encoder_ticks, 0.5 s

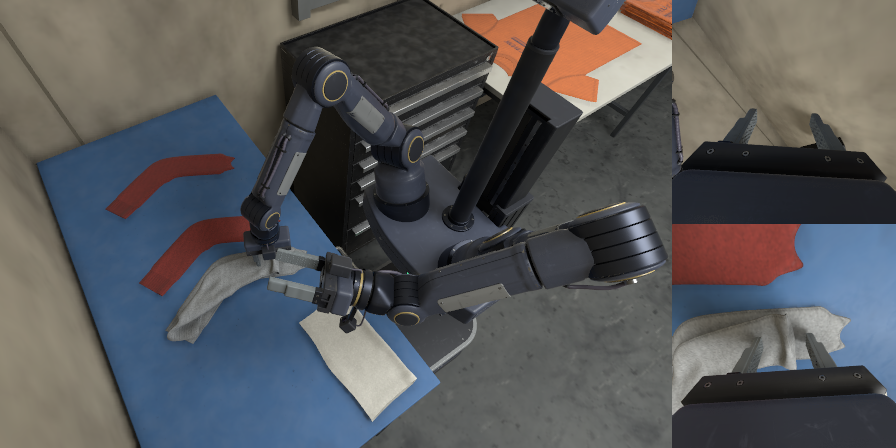R joints -15 40 -15 103 -16 40 -52, 466 -182 883, 0 0 -100, -92 39 0, 62. L joints -2 16 11 121 139 51 159, 524 32 1239, 73 -65 20, 50 71 49, 76. Torso joints 530. Base. Camera 625 330 1836, -32 -45 -83, -84 55 2
1876,2502,1874,3218,1868,2509,1459,62,2029,2230,2175,3425,3629,2626,3860,76,530,0,0,2048

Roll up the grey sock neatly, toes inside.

1870,2523,1861,3229,1853,2464,1475,21,2029,2231,2175,3423,3628,2626,3860,76,530,0,0,2048
